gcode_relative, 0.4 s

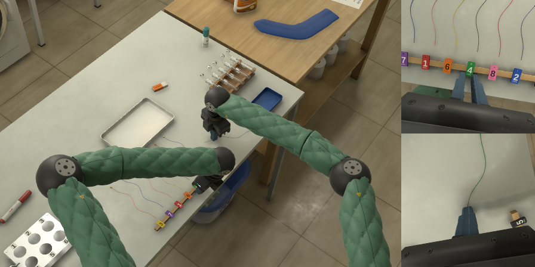R 943 155 12, 0 0 -100, -79 -62 0, 0. L 718 196 19, 10 26 -96, 75 -66 -10, 14. Camera -207 227 1559, 60 -1 -80, 3 -100 3

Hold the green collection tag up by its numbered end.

T1 G91 G1 X0.8 Y-0.6 Z3.1 A0.0 B0.1 C0.0 S0.2
T2 G91 G1 X0.0 Y-0.1 Z2.5 A0.0 B0.0 C0.0 S0.0
